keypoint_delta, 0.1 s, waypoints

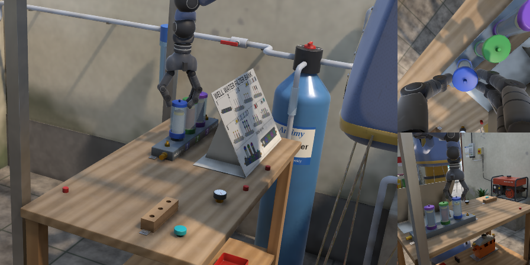R -20 620 1963, 0 100 -1, 95 0 30, 49, tips 0 -35 176, 15 36 178, -15 36 178. Base. Camera 798, 3 35 94, 100 -8 0

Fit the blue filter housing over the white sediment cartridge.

R501502499512500506484501497t500517496i500486497m500486497 B500500500
